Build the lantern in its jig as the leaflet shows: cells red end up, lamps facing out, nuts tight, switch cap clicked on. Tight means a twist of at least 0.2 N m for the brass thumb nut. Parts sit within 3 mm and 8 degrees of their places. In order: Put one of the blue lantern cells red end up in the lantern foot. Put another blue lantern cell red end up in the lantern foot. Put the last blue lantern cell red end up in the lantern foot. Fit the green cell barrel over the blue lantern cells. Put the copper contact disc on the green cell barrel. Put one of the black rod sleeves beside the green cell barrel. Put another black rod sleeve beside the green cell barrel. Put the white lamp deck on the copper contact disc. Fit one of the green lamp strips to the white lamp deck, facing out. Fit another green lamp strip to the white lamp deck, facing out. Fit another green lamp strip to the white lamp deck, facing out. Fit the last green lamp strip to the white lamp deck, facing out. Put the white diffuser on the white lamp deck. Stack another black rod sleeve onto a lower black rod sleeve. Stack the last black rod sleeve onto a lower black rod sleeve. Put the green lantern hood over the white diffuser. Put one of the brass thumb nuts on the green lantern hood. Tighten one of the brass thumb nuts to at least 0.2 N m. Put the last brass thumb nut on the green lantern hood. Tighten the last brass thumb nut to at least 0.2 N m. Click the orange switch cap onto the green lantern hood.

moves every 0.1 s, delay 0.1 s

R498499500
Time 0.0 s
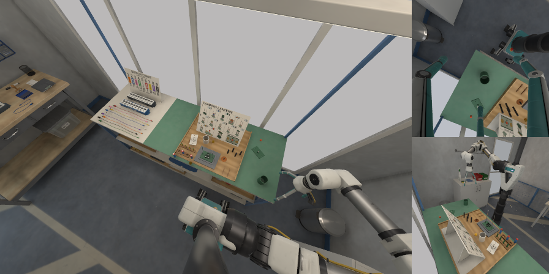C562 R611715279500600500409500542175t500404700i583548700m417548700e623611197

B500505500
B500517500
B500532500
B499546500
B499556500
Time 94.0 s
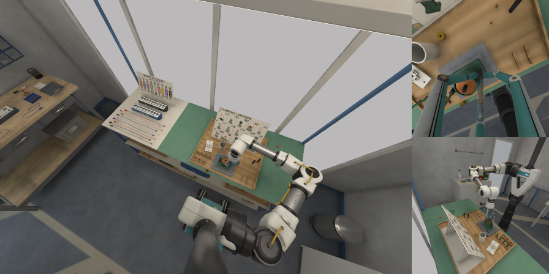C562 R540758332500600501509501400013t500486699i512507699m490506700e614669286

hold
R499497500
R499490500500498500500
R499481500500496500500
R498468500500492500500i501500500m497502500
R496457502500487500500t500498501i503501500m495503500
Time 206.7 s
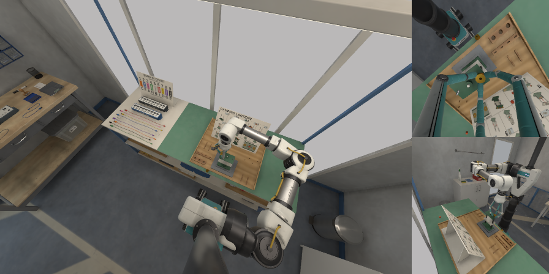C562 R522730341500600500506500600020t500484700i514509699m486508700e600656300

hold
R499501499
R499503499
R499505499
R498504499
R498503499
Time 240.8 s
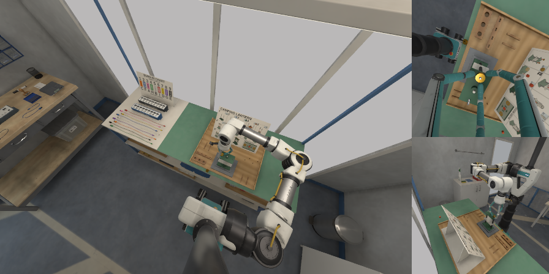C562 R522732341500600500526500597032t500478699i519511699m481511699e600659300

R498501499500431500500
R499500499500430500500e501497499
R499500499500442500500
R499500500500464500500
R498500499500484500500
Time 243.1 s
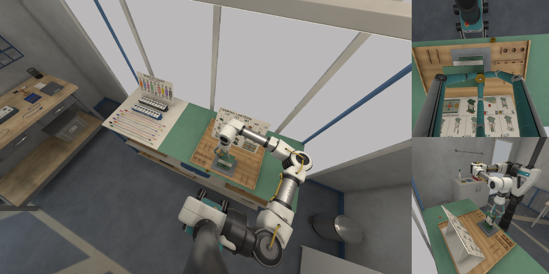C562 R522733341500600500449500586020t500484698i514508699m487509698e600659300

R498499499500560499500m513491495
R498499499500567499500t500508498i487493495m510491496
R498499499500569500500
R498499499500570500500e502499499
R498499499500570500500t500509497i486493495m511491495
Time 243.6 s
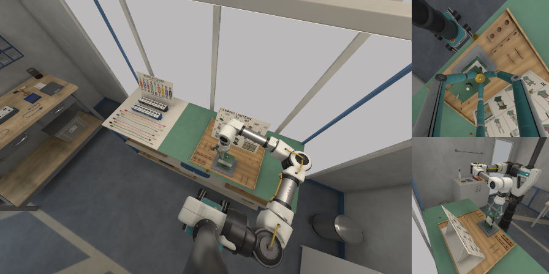C562 R522733341500600500532500595020t500483698i514508699m487509698e600660300

R498499499500570500500t500511496i484492494m513490494
R498499499500570500500t500509497i487494495m510492496
R498499499500570500500t500510497i485492494m512490495
R498499499500570500500t500508498i488493496m511491496
R498499499500570500500i486492495m512491495
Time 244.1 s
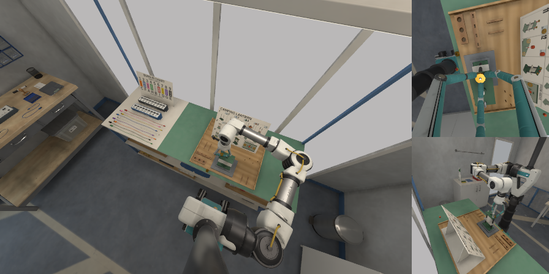C562 R521732341500600500597500523019t500484698i514509699m487509698e600659300

R498499499500570500500t500510497i484491494m514489494
R498499499500570500500t500512496i482490493m515488493
R498499500500570500500t500511497i484491494m513489495
R498499500500569500500t500508497i487493495m510491496
R498499500500565500500
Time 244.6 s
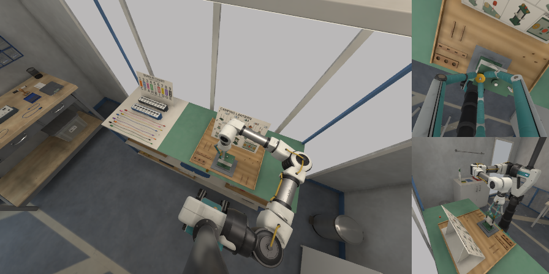C562 R521732341499600500572501430019t500484698i514508699m487509698e600660300

R498500500500560499500
R498500500500557499500t500508498i487494495
R498500500500555500500
R499500500500555500500
R499500500500552500500t500510497i483494494m510488495
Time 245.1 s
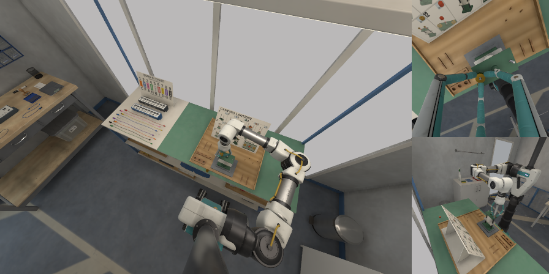C562 R521732341500600500494500400020t500484698i515507699m488509698e600662300

R499500500500537500500t500512496i481494493m512486494
R499500500500520500500t500513496i479493493m513484493
hold
Ri479494493
Rm513483493
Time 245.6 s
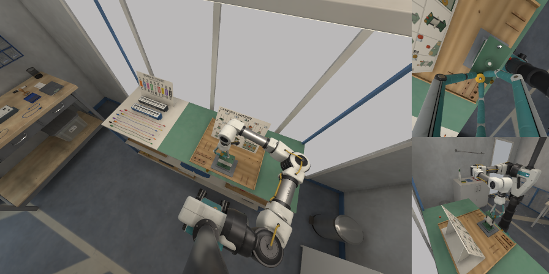C562 R521733341500600501456500410019t500484698i515506698m488510698e600663300

hold
Rt500507498i489497497m506491497
Rt500501500i500499500m501501500
Rt500499500i501500500m500501500
Rt500498500i501500500m499501500
Rt500497500i501501500m498500500
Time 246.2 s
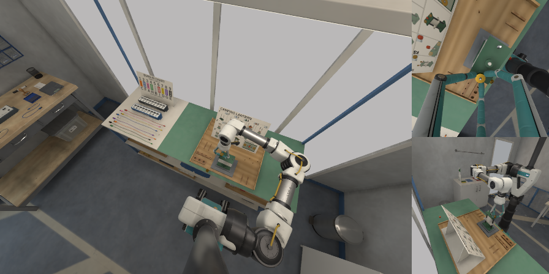C562 R522733341500600501455500410023t500482698i517508699m487511699e600663300

Rt500497500i502501500m498500500
R498499499i503501500m497501500
Ri502501500m498501500
Ri502501500m497501500
Rt500498501i501502500m497500500
R499499499500488500500i501502500m497500500
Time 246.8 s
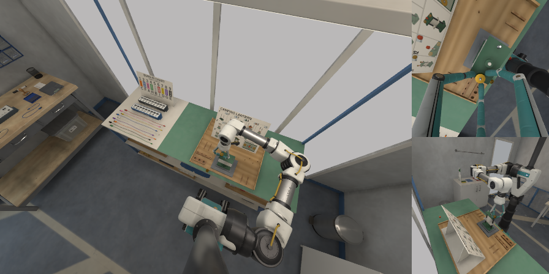C562 R521733341500600501455500410031t500479698i520510699m482512699e600663300

R499498499500467500500t500498501
R499498499500447500500i500501500m498500500
R498498500500435500500t500499500
R498498500500432499500t500499500
R499497500500431499500i501501501m500500501
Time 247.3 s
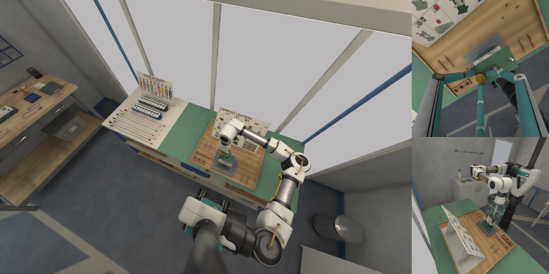C562 R521732341499600500522500402034t500477699i520511699m479512699e600662300

R499497499500431500500
R499497499500430500500
R499498499500430500500
R498498500500430500500
R498499500500431500500
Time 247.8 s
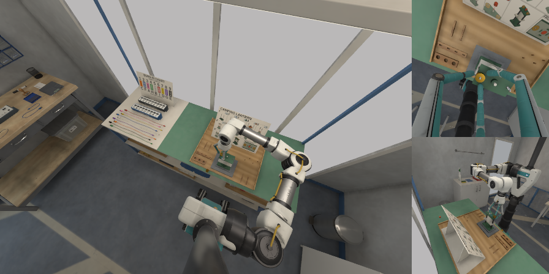C562 R522732341500600500594500466035t500476699i521512700m480512700e600660300

R498499500500431500500
R499499499500430500500
R498499499500430500500
R498499499500430500500
R498499500500431500500
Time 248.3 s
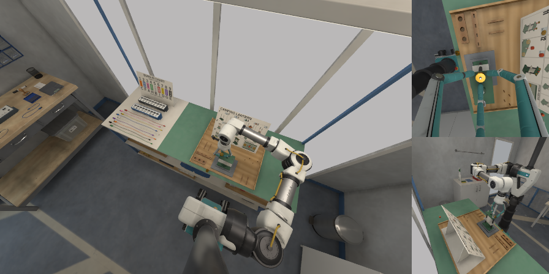C562 R521732341500600500579500561035t500476699i521512700m480512700e600659300

R499499500500431500500
R499500500500431500500
R499500499500430500500
R498500499500430500500
R498500499500430500500e501497499
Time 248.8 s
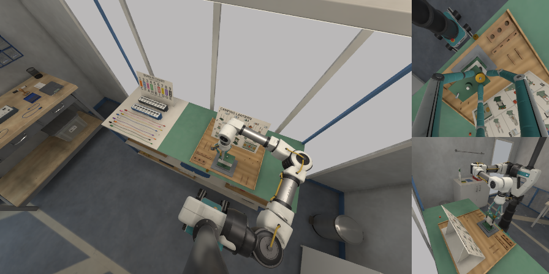C562 R521732341500600500491500600035t500476699i521512700m480512700e600658300

R499501499500431500500
R499501500500443500500
R499501500500464500500
hold
hold
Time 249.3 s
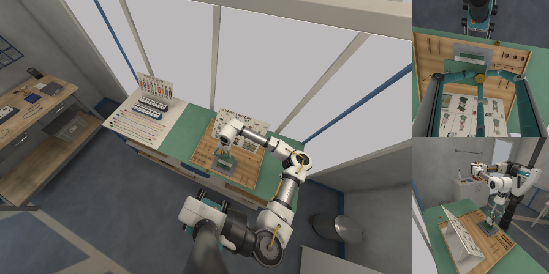C562 R522734341500600500428500570035t500476699i521512700m480512700e600659300

hold
R498499499
Rt500505500i495497500m505497500
hold
Rt500505500i495497500m505497500
Rt500501500i497498499m503498499
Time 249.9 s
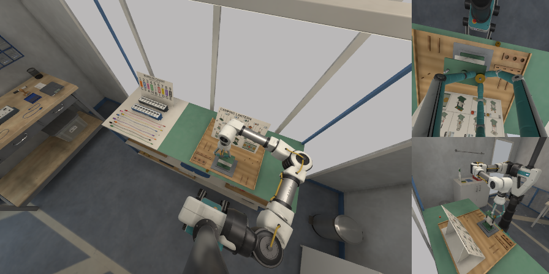C562 R521734341500600500428500569024t500481699i515509700m484509700e600659300

Rt500508497i489493496m511493496
Rt500514495i483490493m517490493
Rt500511497i486492495m515491495
Rt500512497i484491494m517491494
hold
Rt500512496
Rt500511497i485492495m516491494
Rt500510497i486492495m515492494
R499499500500501500500i487493495
R499499500500509500500m514492495
R499499499500519499500t500509497
R498500499500526499500
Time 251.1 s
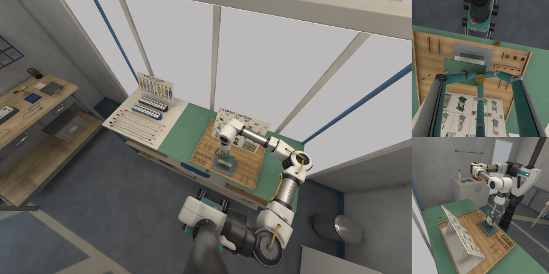C562 R521734341500600500434500575020t500484699i514507699m487509699e600659300

R498500499500529499500
R498500499500530500500i485496495m512490495
R499500499500529500500i484498495m512488495
R499500499500521500500t500510497i482498494m512486494
Rt500512496i479498493m514483492
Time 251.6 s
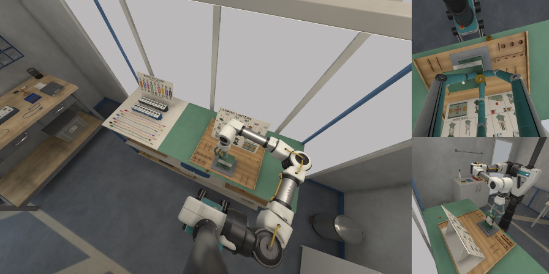C562 R521734341500600500469500595019t500484698i515504699m488511699e600659300

Rt500513496i476497492m516481492
Rt500514495i475497491m517480490
Rt500515495i473497491m518479490
Ri473498491m517479490
R499500500500505500500i472498490m518477490
R499500500500513500500
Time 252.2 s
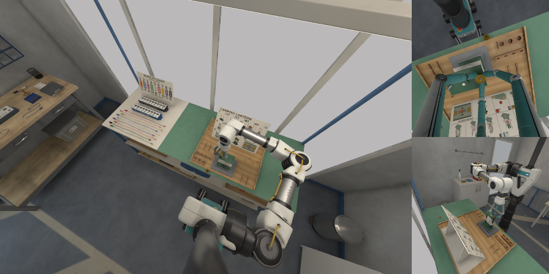C562 R522734341500600500472500596018t500485698i514505698m488511699e600659300

R499500500500521500500i472499490m517478490
R499500500500526500500
R499500500500523500500m518477490
Ri471500490
Rm518477489
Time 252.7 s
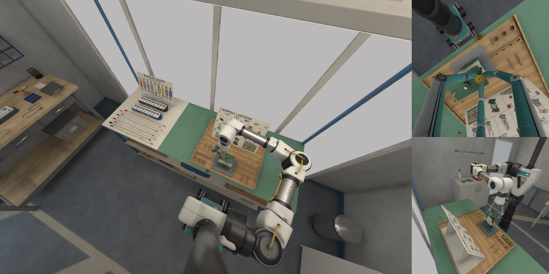C562 R522734341500600500501500600018t500485698i513506698m487510699e600660300

R500500499
hold
Ri471501490m518476489
R500500499500502500500
R500500499500511500500
R500500499500520500500
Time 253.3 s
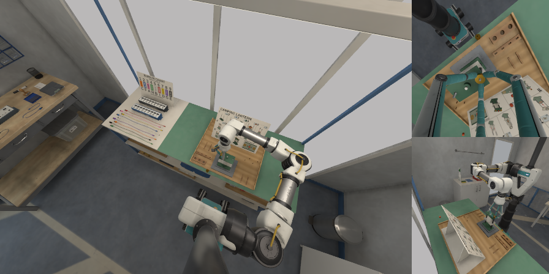C562 R522734341500600500505500600018t500485698i513506698m486510699e601660300

R500500499500527500500
R500500499499528500500
R500500499499521500500e500499500
hold
Rt500517495i488488495m516476490
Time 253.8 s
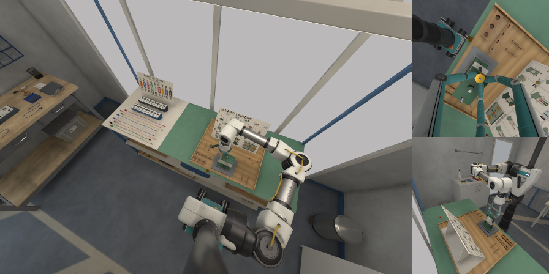C562 R522734341500600499536501593018t500483698i492514692m488507698e600660300

R497500499t500516495i502483498m515481491
Rt500514496i504484499m513483493
Rt500513496i506488501m509486495
Rt500512497i508490502m507489497
Rm507492497
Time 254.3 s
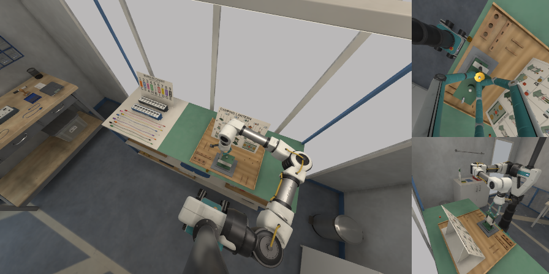C562 R522734341500600499537501593010t500486698i495510694m492495695e600660300

Rt500509498i505490501m508505499
Rt500504500i506494502m505506501
Rt500502501i507496503m502506502
Ri508496503m500505502
hold
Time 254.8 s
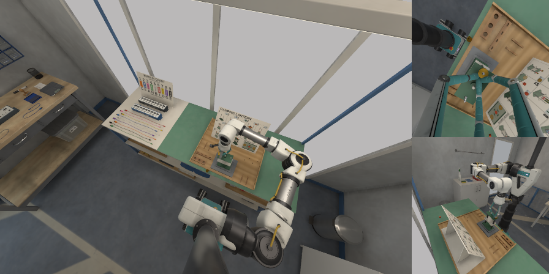C562 R521734341500600499537501593003t500491698i500508696m494500697e600660300

hold
Rt500495500i511498502m496506501
Ri510500502m495506501
Rt500494501i511501502m494506501
Rt500495501i512501503m492505502
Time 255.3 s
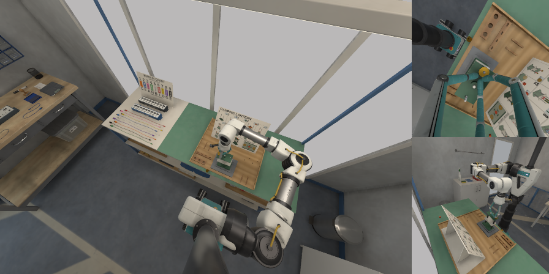C562 R521733341500600499537501593009t500487698i504509697m492505697e600659300

Rt500495501i512501503m492504502
Rt500495501i513501503m492504502
Rt500495502i515501504m491504503
Rt500493501i519502503m488505503
Rt500493501i521501503m487505503
Rt500493501i522501503m486505503
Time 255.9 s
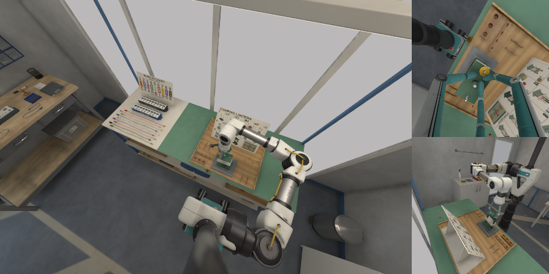C562 R521733342500600499537501593019t500480699i508511698m489509698e600659300

Ri522500503m485504503
Rt500494501i525501504m482505504
Ri526501504m481505504
Rt500492501i529503503m478507504
Ri530503503m476507504
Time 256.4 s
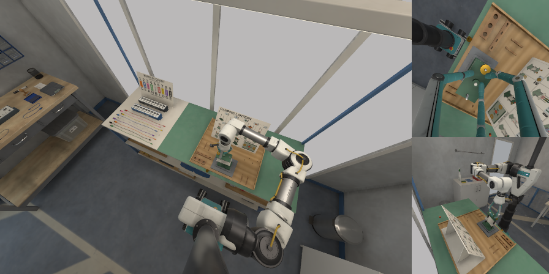C562 R522733342500600500537500593030t500474700i515511698m485512698e600659300

Rt500496500i529503502m476506504
Ri528501502m477505504
R497505499500499500500t500500499i528501502m477505504
Rt500504500m476505505
Ri527500502m476505505
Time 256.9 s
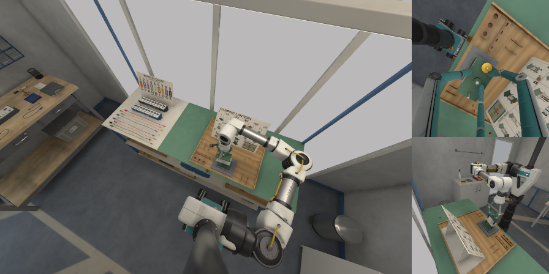C562 R522732342500600500537500593041t500469700i522514699m480513697e599659301

Rt500503500m475505506
Ri526499503
Rm475506506
hold
Ri526498502
Ri526498502m476507505
R497507499
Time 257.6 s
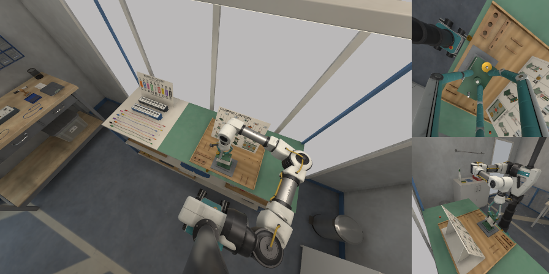C562 R522732342501600500537500593041t500473700i523515699m477512699e599658301

R498507498i526497502
R499507498m477508505
R500507497
R501507497
R501507497i525496502m478508505
R500507497
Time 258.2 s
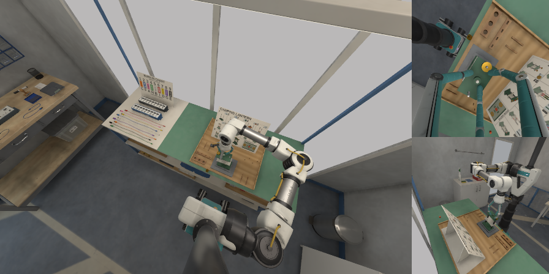C562 R523732342501600500538499593042t500473700i524514699m475512700e600658300

R500507497m480509505
R500507497
R500507497m482509504
R500507497i524496503m484508503
R500507497m486508503
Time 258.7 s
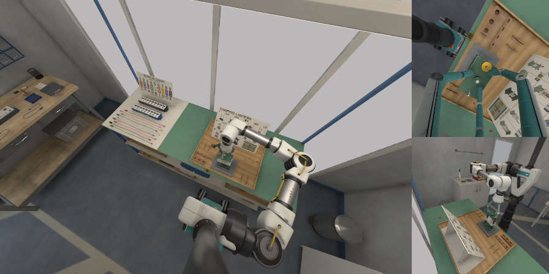C562 R525732341501600500538499593045t500473700i525514700m472514701e602658299

R500507497m487507502
R500507496i521495502m488507502
R500507496m489506502
R501504497i501497499m501502500
R503502497i482503498m506498499
